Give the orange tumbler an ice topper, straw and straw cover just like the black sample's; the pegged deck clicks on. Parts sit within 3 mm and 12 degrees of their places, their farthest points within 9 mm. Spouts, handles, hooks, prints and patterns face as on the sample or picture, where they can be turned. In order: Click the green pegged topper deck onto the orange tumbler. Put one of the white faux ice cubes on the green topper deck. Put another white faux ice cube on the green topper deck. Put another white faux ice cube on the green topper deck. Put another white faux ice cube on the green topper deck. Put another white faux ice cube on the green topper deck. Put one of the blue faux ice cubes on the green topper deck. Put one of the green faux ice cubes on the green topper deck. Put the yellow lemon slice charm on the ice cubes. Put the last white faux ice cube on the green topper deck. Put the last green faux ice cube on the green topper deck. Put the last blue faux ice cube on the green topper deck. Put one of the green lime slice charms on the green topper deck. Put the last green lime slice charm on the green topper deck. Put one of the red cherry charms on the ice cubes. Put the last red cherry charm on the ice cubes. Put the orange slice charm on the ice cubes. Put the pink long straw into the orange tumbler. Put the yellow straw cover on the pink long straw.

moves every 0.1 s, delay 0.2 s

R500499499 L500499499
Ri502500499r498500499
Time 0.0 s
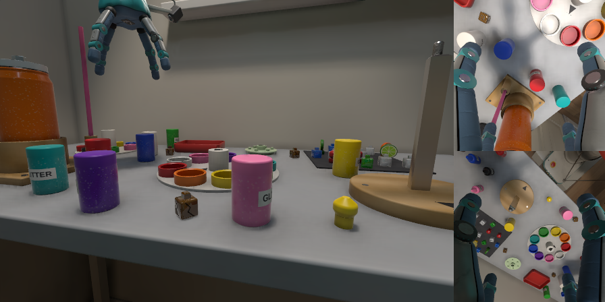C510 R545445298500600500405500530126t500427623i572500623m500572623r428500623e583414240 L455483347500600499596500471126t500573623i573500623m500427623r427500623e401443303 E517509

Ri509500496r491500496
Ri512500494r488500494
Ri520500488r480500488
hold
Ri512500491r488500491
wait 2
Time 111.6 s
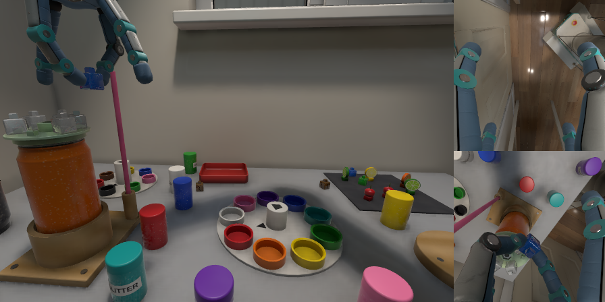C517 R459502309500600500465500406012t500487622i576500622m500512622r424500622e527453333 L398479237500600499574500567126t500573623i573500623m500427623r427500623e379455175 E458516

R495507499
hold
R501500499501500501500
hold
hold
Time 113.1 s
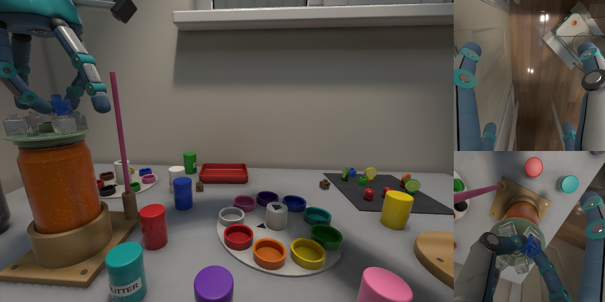C517 R450509310501600501461502408012t500488621i575500622m500513622r425500622e519457330 L398479237500600499574500567126t500573623i573500623m500427623r427500623e379456175 E458516

R501508499
R501509499
R500511500
R500499500500500500500t500518489m500472480
hold
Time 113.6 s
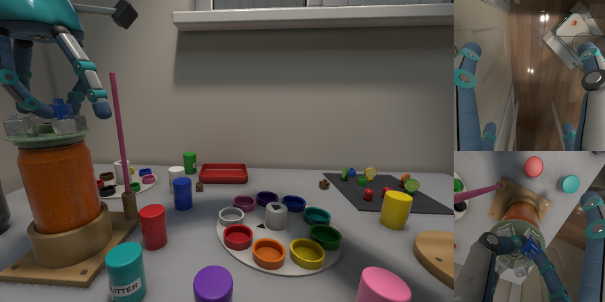C517 R450511310501600501460502408011t500487621i575500622m500512622r425500622e519457330 L398479237500600500574500567126t500573623i573500623m500427623r427500623e379456175 E458516

hold
hold
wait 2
R501500500500500499500t500517490m500475484
R501499500t500507496m500489494
Rt500499500m500501500
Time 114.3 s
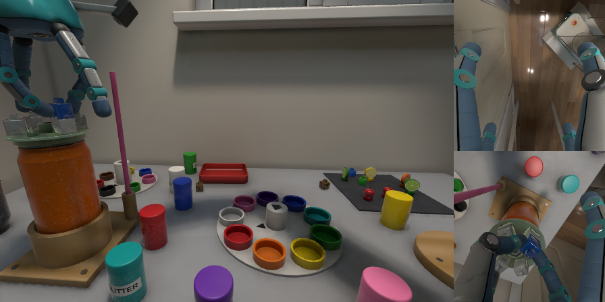C517 R450510310501600501461501408012t500487622i575500622m500512622r425500622e519457330 L398479237500600499574500567126t500573623i573500623m500427623r427500623e379456175 E458516

Rt500498500m500502500
Rt500498500m500502500
Rt500498500
Ri501500499m500501500r499500499
Rt500501500m500501500
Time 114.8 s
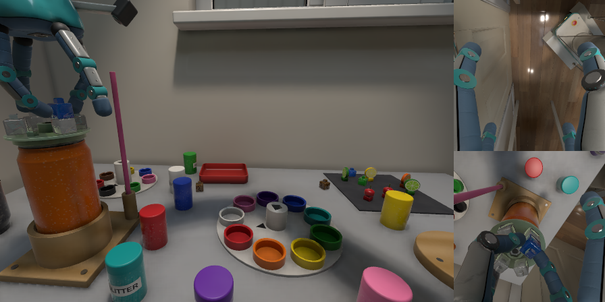C517 R450510310502600501461502408017t500485622i575500622m500515622r425500622e519457330 L398479237500600499574500567126t500573623i573500623m500427623r427500623e379456175 E458516

R500496499t500501500
R500492499i501500500r499500500
R501484499t500499500i504500498m500501500r496500498
R503475500i506500498r494500498
R510471501i509500495m500501500r491500495
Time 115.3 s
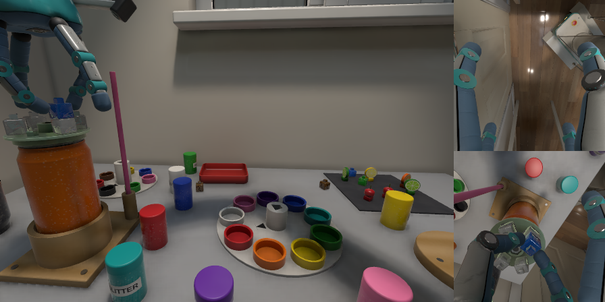C517 R450508310502600501461502408018t500484622i576500621m500516622r424500621e519457330 L398479237500600499574500567126t500573623i573500623m500427623r427500623e379456175 E458516

R520472503500500501500t500498501i512500493m500501501r488500493
R531479506i512500492m500502501r488500492
R542488509500500501500i510500493r490500493e541492514
R550495510501500501500i507500495m500501500r493500495e550495515
R553498511t500499500e553499513
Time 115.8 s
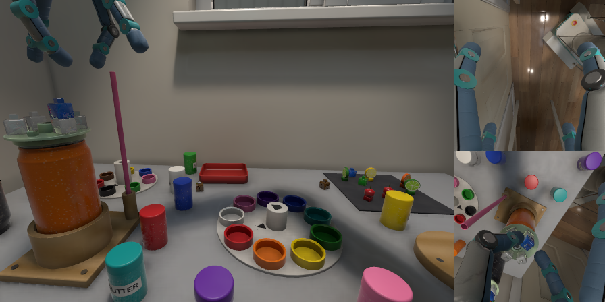C517 R461496312501600501461501408022t500482623i591500613m500518623r410500613e527451332 L398479237500600499574500567126t500573623i573500623m500427623r427500623e379456175 E458516

R553499511500501501500i502500498r498500498e555501509
R553499511i501500499r499500499
R554499511
R554499511500500500500r497500497
R553499511500500501500r497500497
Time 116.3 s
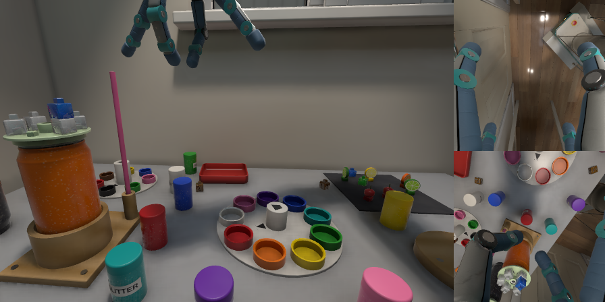C517 R489495319498600502460501408024t500481623i596500609m500519623r406500610e557450337 L398479237500600499574500567126t500573623i573500623m500427623r427500623e379456175 E458516

R552499511500500501500
R552499511
R553499512500500500500
R554499511500500501500
R553499511
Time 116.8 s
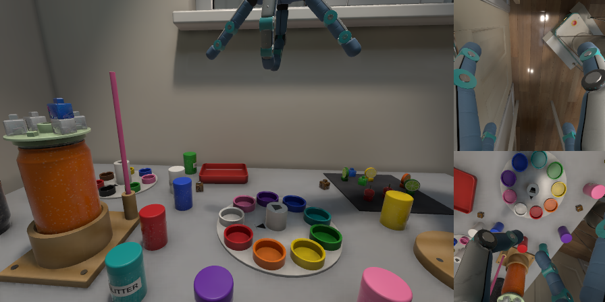C517 R519495325496600502460500408024t500481623i596500609m500519623r406500610e589453331 L398479237500600499574500567126t500573623i573500623m500427623r427500623e379456175 E458516

R553499511
R552501511500501500500
R549507510500501501500e534507457
R545514509501500501500
R539524509501500501500
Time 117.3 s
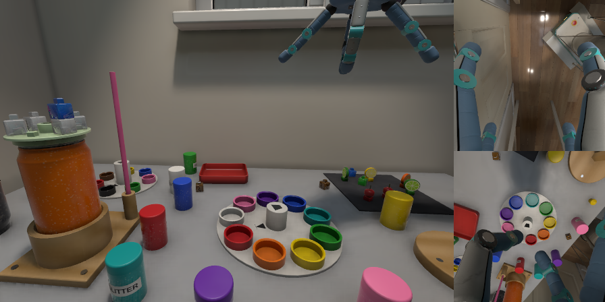C517 R548496332494600502459500409024t500481623i596500609m500519623r406500610e616455309 L398479237500600499574500567126t500573623i573500623m500427623r427500623e379456175 E458516

R534534508
R532540507500500501500
R531542506e509503477
R530543506e506503483
R530543507501500501500e504502487
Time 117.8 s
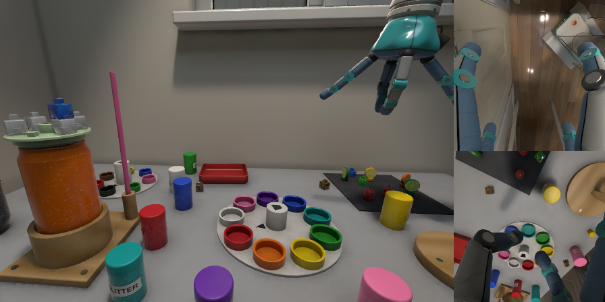C517 R568514336492600503459499409024t500481623i596500609m500519623r406500610e627458289 L398479237500600499574500567126t500573623i573500623m500427623r427500623e379456175 E458516

R530542507
R530542507501500501500
R527541506
R522537505500501501500
R516529503e499504508
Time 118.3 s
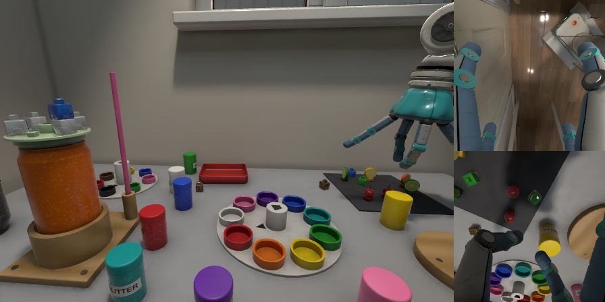C517 R584539340490599504459499409024t500481623i596500609m500519623r406500610e629458283 L398479237500600499574500567126t500573623i573500623m500427623r427500623e379456175 E458516

R509520502e499504507
R504510501
R501503499
hold
R500499500
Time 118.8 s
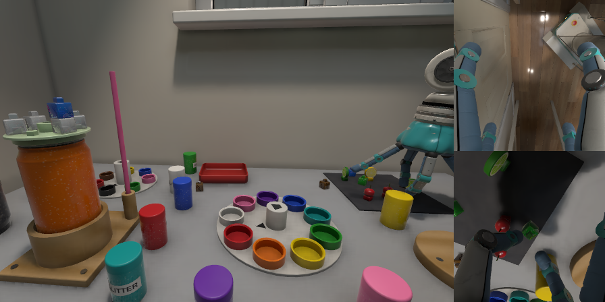C517 R591551341489599504458499409024t500481623i596500609m500519623r406500610e628459287 L398479237500600499574500567126t500573623i573500623m500427623r427500623e379456175 E458516

hold
R500500500
R500503500
R500508500
R500513500501499499500
R500514500t500504500m500495500r498500498
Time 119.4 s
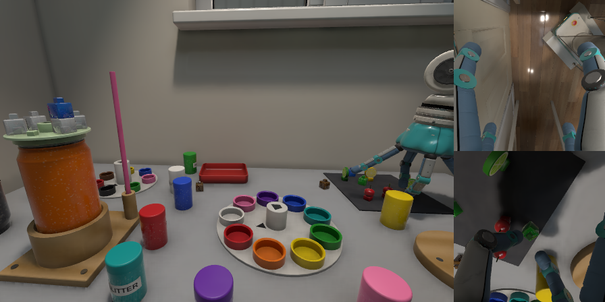C517 R590552342489599504458499409024t500481623i596500609m500519623r406500610e628459287 L398479237500600499574500567126t500573623i573500623m500427623r427500623e379456175 E458516

R500512500
R501508500t500504500m500495500
R500504499t500501500m500498499
Rt500507497i498500501m500489495r499500499
Rt500515492i495500504m500478487r501500501
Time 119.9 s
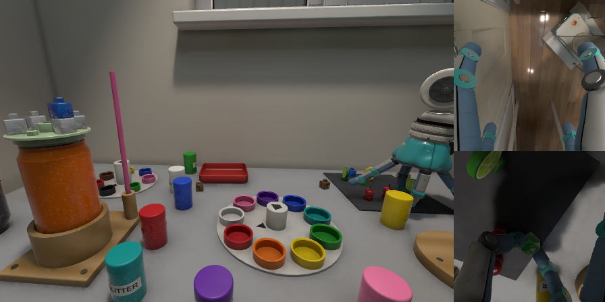C517 R590559342490599505459500409017t500485623i596500609m500515623r406500611e627459292 L398479237500600499574500567126t500573623i573500623m500427623r427500623e379456175 E458516

Rt500521486i495500504m500471479r504500503
Ri495500504r505500504
Rt500520487i495500504m500472480r505500504
R501496500i495500504r506500504
R501492500i494500504r504500503
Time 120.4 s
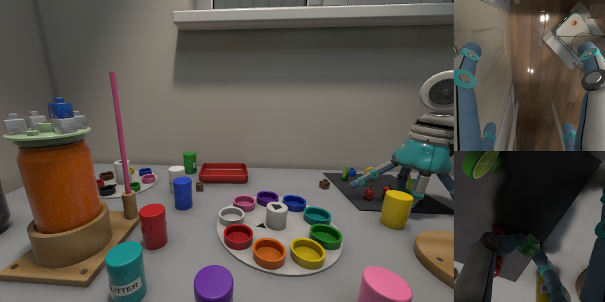C517 R590559342490599505459500409012t500487622i591500612m500512622r410500614e627459293 L398479237500600499574500567126t500573623i573500623m500427623r427500623e379456175 E458516

R499485499
R497475499500501500500i494500504r503500502
R493465498i494500503r501500501
R487458497500502500500
R482454496500503500500i496500502
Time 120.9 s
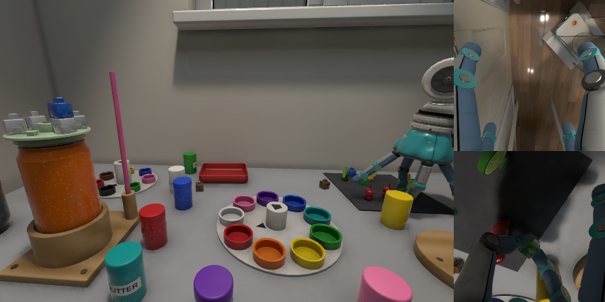C517 R590553342490599505459500409012t500487622i584500617m500512622r415500617e628458289 L398479237500600499574500567126t500573623i573500623m500427623r427500623e379456175 E458516

R478453495500504500500i495500502
R476452495500504500500e502501496
R475452495499504500500e501503502
R475452495499504500500e499501507
R475452495500504500500
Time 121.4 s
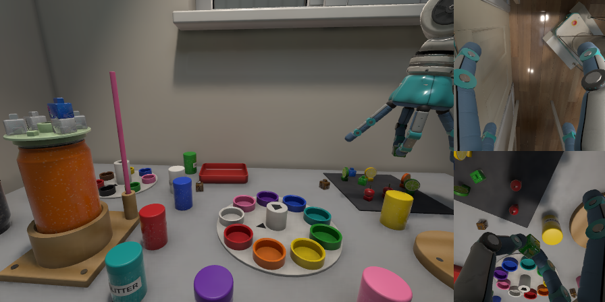C517 R579528339491599506453501412012t500487622i576500621m500512622r416500618e629457282 L398479237500600499574500567126t500573623i573500623m500427623r427500623e379456175 E458516

R475451495500504500500
R475452495500504500500
R475453496500505501500
R474455495500505501500
R470462494499504500500
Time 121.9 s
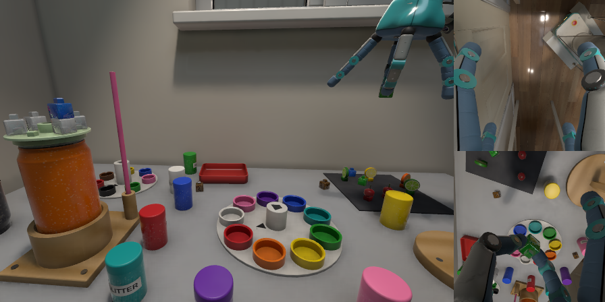C517 R565502337492599506447501415012t500487622i575500622m500512622r416500618e627456289 L398479237500600499574500567126t500573623i573500623m500427623r427500623e379456175 E458516

R464472493499504500500
R457481493500504500500
R452490492500504500500
R448497490500504501500
R448499490500504501500e457497539
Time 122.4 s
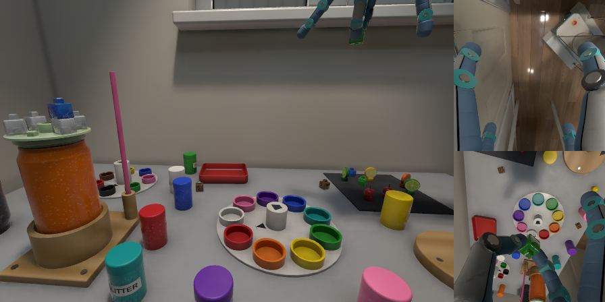C517 R546484334492600506440500420012t500487622i575500622m500512622r416500618e616454309 L398479237500600499574500567126t500573623i573500623m500427623r427500623e379456175 E458516

R448499490500504500500
R447498490500505500500
R446499490500505501500
R447499490500504501500
R447499490500504501500
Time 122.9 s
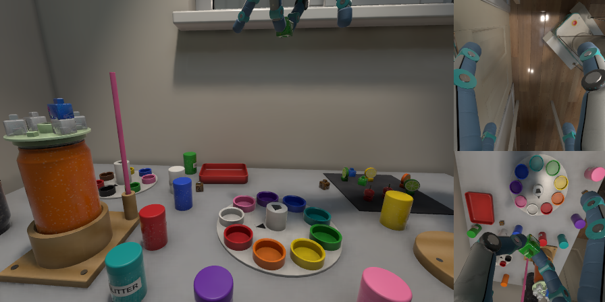C517 R517483328493600507434500425012t500487622i575500622m500512622r416500618e590452330 L398479237500600499574500567126t500573623i573500623m500427623r427500623e379456175 E458516

R448500490500504501500
R449504490500504500500e448496504
R451509490500504500500e450497500
R452514490500504501500
R452520491500504501500
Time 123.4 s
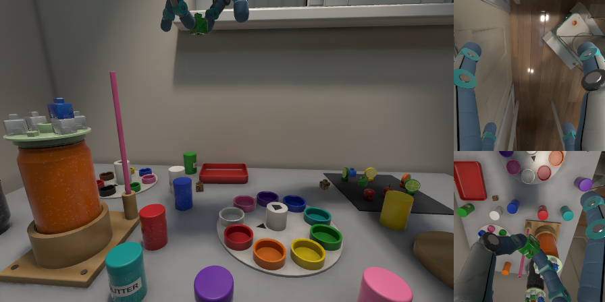C517 R488484323494600507428500431012t500487622i575500622m500512622r416500618e559451338 L398479237500600499574500567126t500573623i573500623m500427623r427500623e379456175 E458516

R453523492500504501500
R455523491500504501500
R459524491501503500500
R467524493501503500500
R477520496
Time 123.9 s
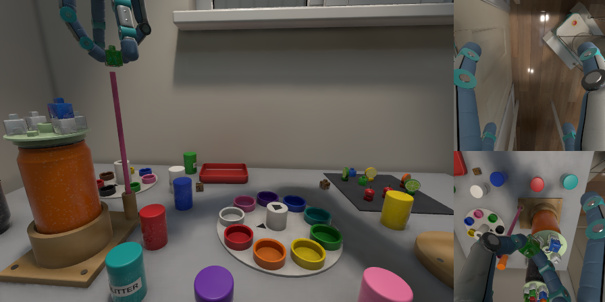C517 R461496318494600507422500437012t500487622i575500622m500512622r416500618e533455335 L398479237500600499574500567126t500573623i573500623m500427623r427500623e379456175 E458516

R488515498500501501500
R496509498
R499504498
R500501499
hold
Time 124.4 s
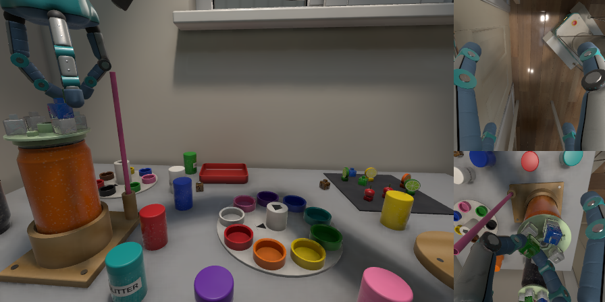C517 R450506316494600508420500440012t500487622i575500622m500512622r416500618e522460333 L398479237500600499574500567126t500573623i573500623m500427623r427500623e379456175 E458516

hold
hold
hold
R501500501
R501502502499500501500
R501503502e502499501
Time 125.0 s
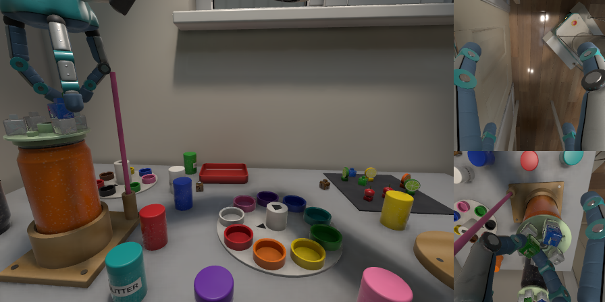C517 R450507316494600508420500439012t500487622i575500622m500512622r416500618e522460333 L398479237500600499574500567126t500573623i573500623m500427623r427500623e379456175 E458516

R501504500
R501504499
R501504499
R501505500
R501507500
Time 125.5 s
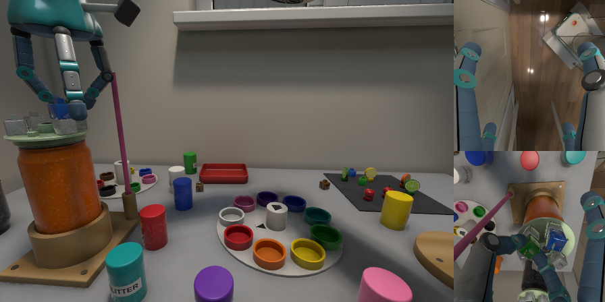C517 R450509317493600507420499439012t500487622i575500622m500512622r416500618e523461333 L398479237500600499574500567126t500573623i573500623m500427623r427500623e379456175 E458516

R501508499
R501508499
R501510499
R501512499
R500499500500500500500
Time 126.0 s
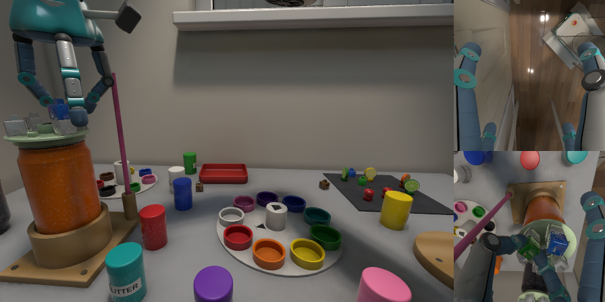C517 R450511317492599507420498439011t500487622i575500622m500512622r416500618e523462334 L398479237500600499574500567126t500573623i573500623m500427623r427500623e379456175 E458516

R500498500500500499500
hold
hold
hold
hold
R501500499499500499500t500514492m500479487
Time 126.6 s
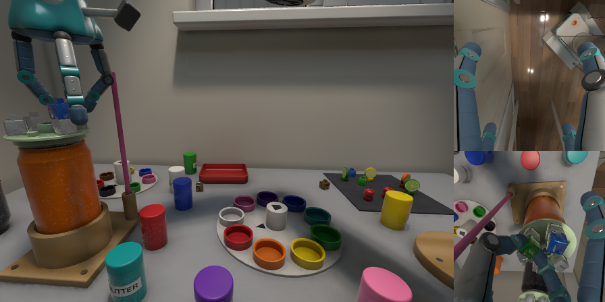C517 R450510317493599508420499439012t500487622i575500622m500512622r416500618e523462334 L398479237500600499574500567126t500573623i573500623m500427623r427500623e379456175 E458516

R501499499t500504498m500493497
R501499499500500500500t500499500m500501500
Rt500498500m500502500
Rt500498500m500502500
hold
Ri501500499m500502500
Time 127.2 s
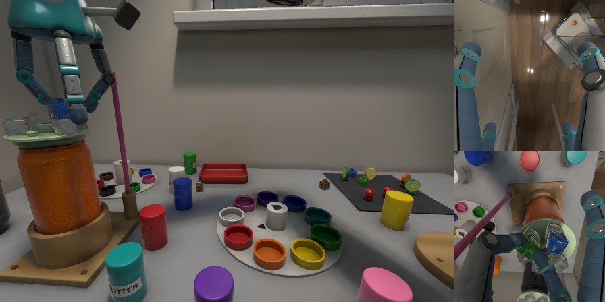C517 R450510317493600507420499439016t500485622i575500622m500514623r416500618e523462334 L398479237500600499574500567126t500573623i573500623m500427623r427500623e379456175 E458516

hold
R501496500t500501500i503500499r498500499
R501492500t500499500i508500496m500502500r495500496
R501484500t500498501i514500493r492500494
R502475500500499500500i512500493r494500495
R509471502500498500500t500499500i513500490m500500501r491500493
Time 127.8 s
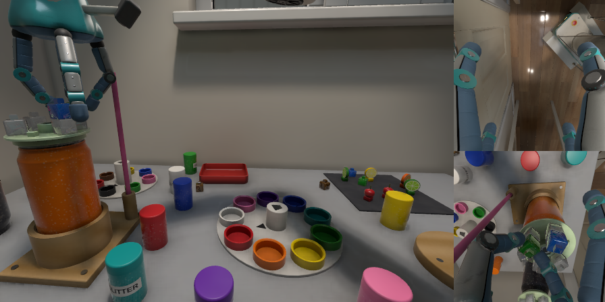C517 R450509317493600507420499439019t500484622i578500620m500517622r415500618e523461333 L398479237500600499574500567126t500573623i573500623m500427623r427500623e379456175 E458516

R519472506500498499500t500506498i506500495m500491497r495500496
R530479511500497499500t500503500i506500494m500498500r495500496
R540489515499496499500t500504499i505500496m500494498
R547495518499496499500t500510495i502500498m500485492r501500501e547499513
R550498519500496499500t500501499i504500497m500498499r500500499e551498510
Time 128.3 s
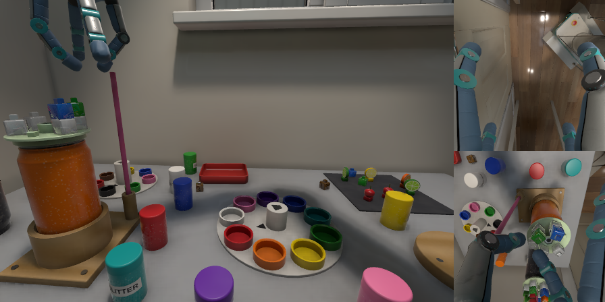C517 R457496320494600507423499437014t500486622i592500612m500513622r405500610e530456335 L398479237500600499574500567126t500573623i573500623m500427623r427500623e379456175 E458516

R551499518500496499500t500507496i501500499m500490494r502500501
R551499519499496499500t500497502i502500498m500504503r499500499
R550499519499496499500t500505498i498500502m500493497r499500500
R550498519499496499500t500510494i495500504m500485490r501500501
R550498519500496499500t500495504i501500499m500508505r497500497
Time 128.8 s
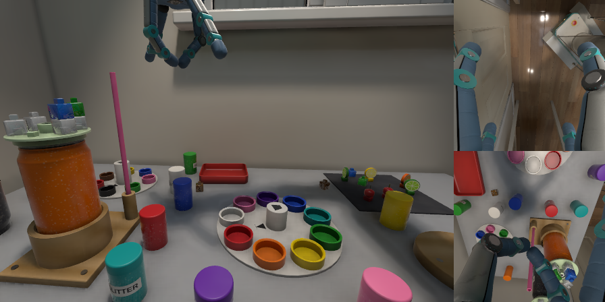C517 R485495331494600505428499431000t500492619i595500610m500505617r408500612e558456340 L398479237500600499574500567126t500573623i573500623m500427623r427500623e379456175 E458516

R551499519500497499500m500511506
R550501519499497498500r497500497
R549503519499496498500t500497501r498500498
R548508518500496499500i501500499
R546514518500496499500
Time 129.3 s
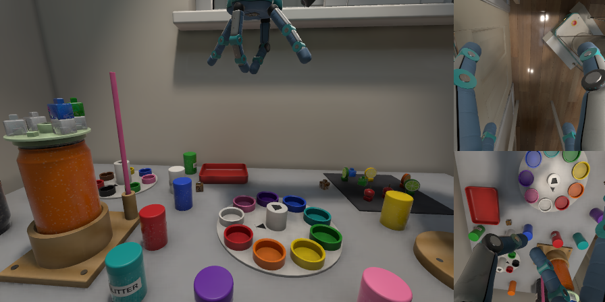C517 R512496342496600504433500426011t500487623i595500609m500511622r407500611e585458334 L398479237500600499574500567126t500573623i573500623m500427623r427500623e379456175 E458516

R544521517500496499500r498500498
R543526516500496499500
R542527516500496499500r498500498
R542527517499496499500r498500498
R542527517500496499500r498500498
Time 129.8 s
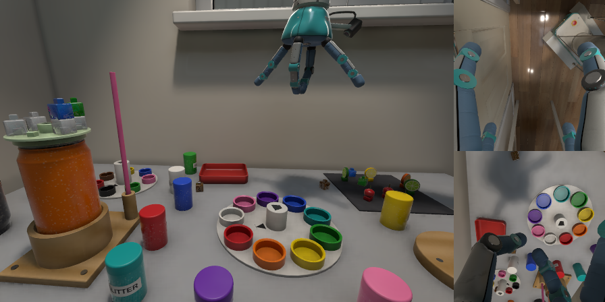C517 R537506352497600503439500421014t500486623i596500609m500513623r408500612e606458321 L398479237500600499574500567126t500573623i573500623m500427623r427500623e379456175 E458516

R542528516500496499500
R542528516500496499500
R542528516500496499500r496500497
R542527516500496499500
R542528517500496499500
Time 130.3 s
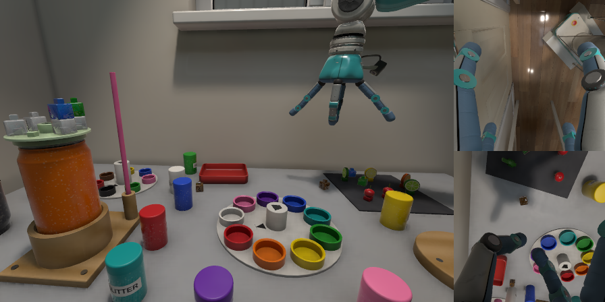C517 R561522361498600502445501416014t500486623i596500609m500513623r410500614e614455311 L398479237500600499574500567126t500573623i573500623m500427623r427500623e379456175 E458516

R542528517500496499500r497500497
R542528516500496499500r497500497
R539527515500496499500r497500497
R533526513500497499500r498500498
R524523509500498500500
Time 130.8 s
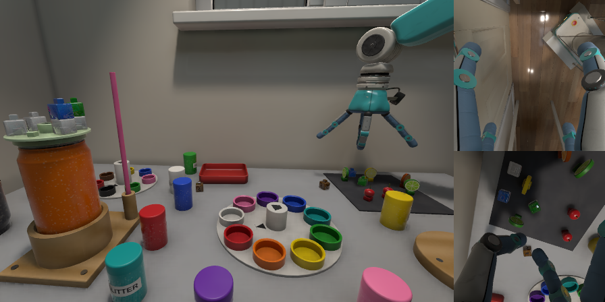C517 R584538370500600501452501413014t500486623i596500609m500513623r407500611e615456310 L398479237500600499574500567126t500573623i573500623m500427623r427500623e379456175 E458516

R514517505500498500500
R507510502r498500498
R503504501r496500496
hold
hold
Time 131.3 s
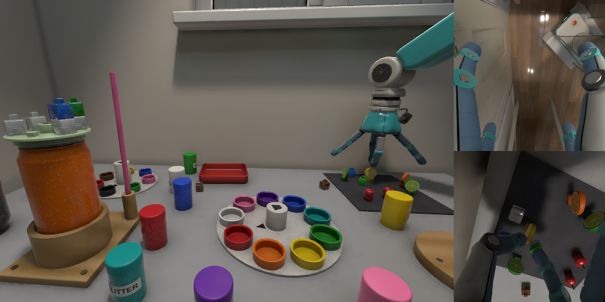C517 R596549375500600501455501411014t500486623i596500609m500513623r408500612e614459314 L398479237500600499574500567126t500573623i573500623m500427623r427500623e379456175 E458516

R499502499
R499505499
R500508499500501500500
R500510499t500504500m500496500
R499508499t500505500m500495500
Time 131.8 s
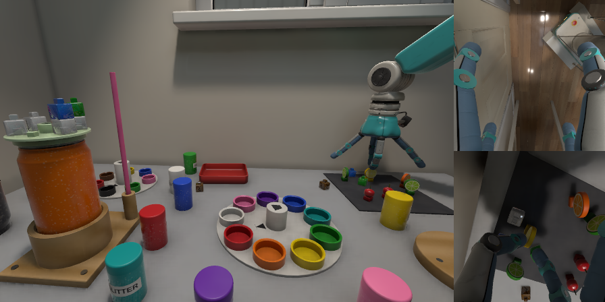C517 R596552375500600501455501411014t500486623i596500609m500513623r408500612e613460315 L398479237500600499574500567126t500573623i573500623m500427623r427500623e379456175 E458516

R500505500t500505500m500495500
R500502500t500505500m500495500
R500501499t500505500m500495500
Rt500503498m500494497
Rt500511492i497500503m500482488r498500498
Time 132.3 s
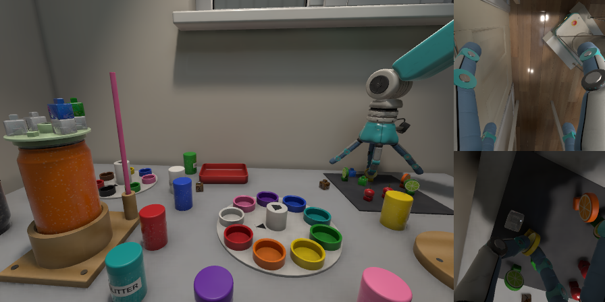C517 R596555375500600501454501411004t500492624i596500609m500509624r408500612e613461316 L398479237500600499574500567126t500573623i573500623m500427623r427500623e379456175 E458516

Rt500518486i495500504m500473478r501500500
Rt500521485i495500504m500471476r503500502
R501498500i495500504r504500503
R501494500i495500504
R500489499i495500504r501500501
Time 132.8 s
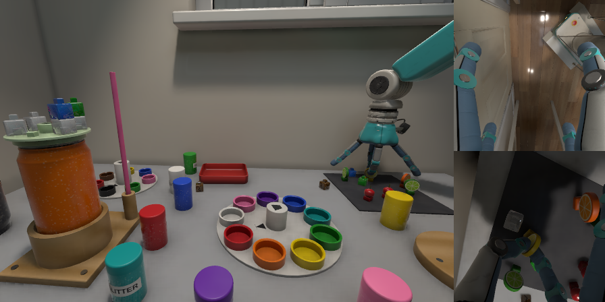C517 R596556375500600501454501411000t500493622i591500612m500507622r413500616e613461316 L398479237500600499574500567126t500573623i573500623m500427623r427500623e379456175 E458516

R496481498i494500504
R491475496500501500500i494500504
R481473492499502500500
R471474488499503500500i495500503
R462476484500503500500
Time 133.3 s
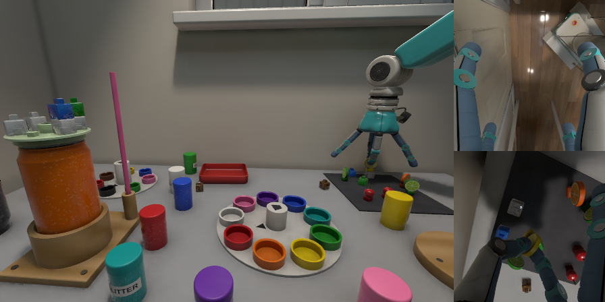C517 R593547374501600501453501412000t500493622i584500618m500507622r415500617e614458314 L398479237500600499574500567126t500573623i573500623m500427623r427500623e379456175 E458516

R457479482500504500500
R453480481500504500500
R453480481500504500500
R453480481500505501500
R453480481500505501500i498500501r501500500
